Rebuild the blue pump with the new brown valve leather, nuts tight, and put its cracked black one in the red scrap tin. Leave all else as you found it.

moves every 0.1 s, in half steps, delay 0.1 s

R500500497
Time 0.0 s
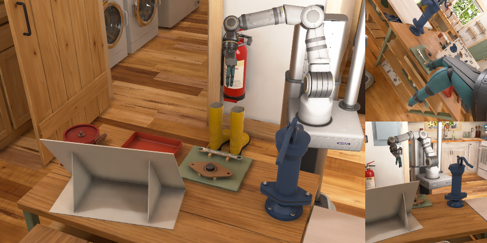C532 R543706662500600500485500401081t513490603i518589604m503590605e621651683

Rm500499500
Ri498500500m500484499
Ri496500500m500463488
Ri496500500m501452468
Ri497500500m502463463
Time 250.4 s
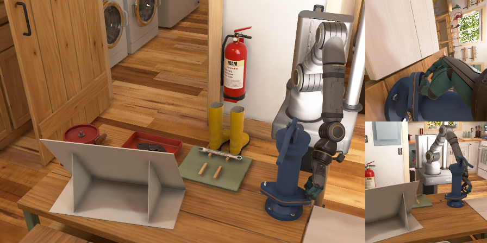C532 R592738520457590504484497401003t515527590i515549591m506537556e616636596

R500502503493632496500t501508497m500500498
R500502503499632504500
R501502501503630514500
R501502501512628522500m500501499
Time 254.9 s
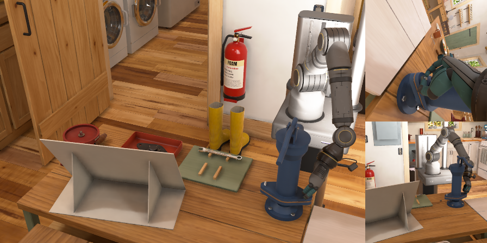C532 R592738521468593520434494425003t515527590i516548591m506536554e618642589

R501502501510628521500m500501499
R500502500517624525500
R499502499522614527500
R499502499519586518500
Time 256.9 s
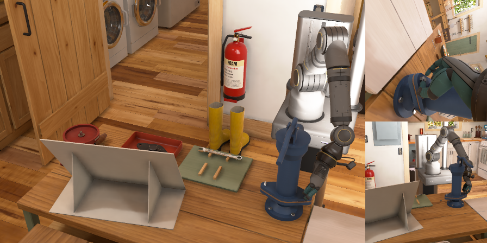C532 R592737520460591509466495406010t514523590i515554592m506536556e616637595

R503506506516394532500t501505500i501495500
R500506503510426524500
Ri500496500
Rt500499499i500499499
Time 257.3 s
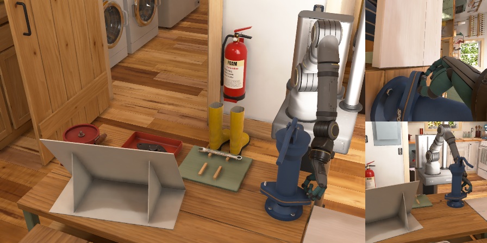C532 R592738520445582486529504404004t515527591i515551592m505536562e611634599

R497502500500496500500t500502498i500496498m500500499
R497502500499510496500t500506497i501493496m501500497
R499500499496542484500t501508496i502492496e520504491
R499500499494574472500t501507497m500500497
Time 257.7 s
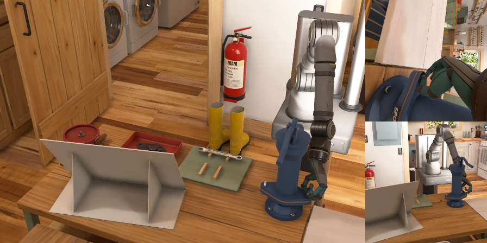C532 R592738520445582485531504405003t514528589i515549591m505536560e611635599

R497500500490602465500t502508497i502490496m500500497
R499502501485616463500t501508497
R499502501484624473500m500500497
R499502501487628485500t501509496
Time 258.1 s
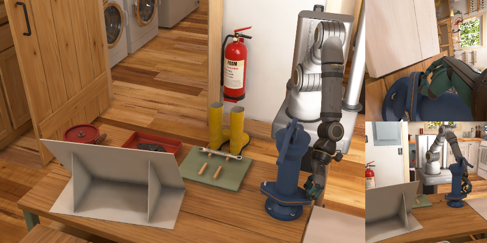C532 R592738520458591505482497402003t515527590i517548592m505536557e616637596

R500502503491630494500
R500502503494632500500m500500498
R501502501502630510500
R501502501509630520500
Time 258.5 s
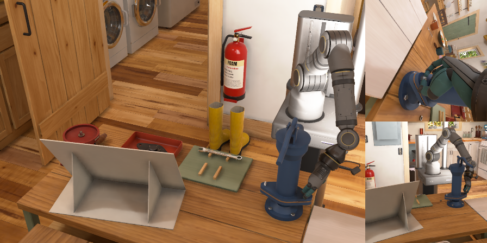C532 R592738521470593521431494428003t514527590i517548592m505536555e618642589

R500502500517624525500t502509496i500493495m500501499
R499502499522618527500t502508497
R500502500520590520500i500494496
R499502501513558513500t502507497i501495496
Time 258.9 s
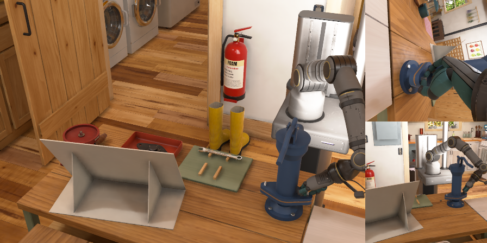C532 R592738522483587545402485492004t513526590i515548592m505537553e620665573

R499502501509530506500t501503499i500498499
Rt500499500i500499500
R499500501501508501500t500498500i500501500
R499500501501506501500t500497500i500502500
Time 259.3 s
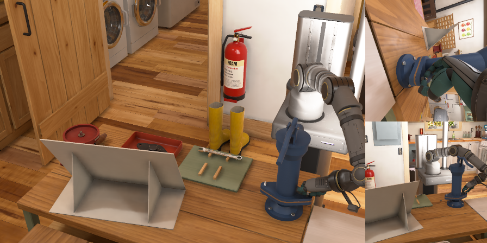C532 R593738522488585552402481509004t513526590i515548592m505537553e619672570

Rt501497501i500503500
Rt500496501i499504500
Rt501495501i500503500
hold
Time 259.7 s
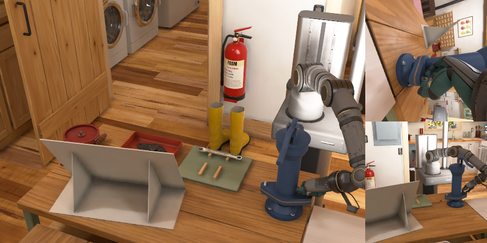C532 R593738522489584552403481511009t513523590i515552592m505537553e619674570

Rt501496501
hold
R499500501500498500500
R499500501494476494500t501498500
R500500503487444487500
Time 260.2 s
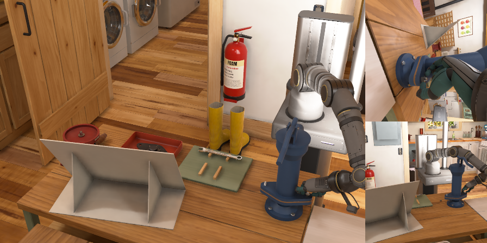C532 R593738522489584552402481511012t513520590i515553592m505537553e619672570

R501500504481416482500t501499500
R501500504480390475500e507346588
R501500504483370472500
R501500504493356476500t500502500i499501500m500499502
